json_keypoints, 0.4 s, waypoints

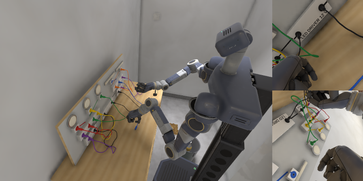R 570 -101 232, 96 18 19, -18 98 0, 11, tips 17 28 106, 18 66 108, 6 43 74, -10 40 66, -21 39 59. L 472 98 52, -3 14 -99, -97 -23 0, 12, tips 17 -28 106, 17 -66 108, 6 -44 74, -10 -40 66, -21 -39 59. Base. Camera 126 729 878, 37 -71 -59, -88 -48 2
{"right": {"points": [453.8, -122.5, 209.0, 572.5, -116.2, 231.7, 566.7, -85.3, 231.7], "thumb": [17.5, 28.1, 106.3], "index": [17.7, 65.9, 108.1], "middle": [6.0, 43.3, 74.5], "ring": [-9.7, 40.1, 65.9], "little": [-21.1, 39.4, 59.4]}, "left": {"points": [476.5, 81.3, 171.1, 456.9, 94.1, 52.3, 488.0, 101.4, 52.3], "thumb": [17.4, -28.0, 106.1], "index": [17.4, -66.0, 107.7], "middle": [6.5, -43.9, 74.0], "ring": [-9.6, -40.2, 65.9], "little": [-21.5, -38.8, 59.4]}, "base": [0.0, 0.0, 0.000]}

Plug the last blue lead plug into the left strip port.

{"right": {"points": [453.7, -122.5, 209.1, 572.4, -116.3, 231.9, 566.5, -85.1, 231.8], "thumb": [17.4, 28.0, 106.3], "index": [17.1, 66.3, 107.9], "middle": [6.0, 43.3, 74.7], "ring": [-9.8, 40.4, 65.7], "little": [-21.7, 39.1, 59.5]}, "left": {"points": [456.3, 93.3, 154.8, 437.6, 107.5, 36.0, 468.7, 112.8, 36.0], "thumb": [17.3, -27.9, 106.1], "index": [17.1, -65.9, 107.5], "middle": [6.3, -44.1, 73.7], "ring": [-9.7, -40.3, 65.1], "little": [-21.3, -38.8, 59.4]}, "base": [0.0, 0.1, 0.000]}
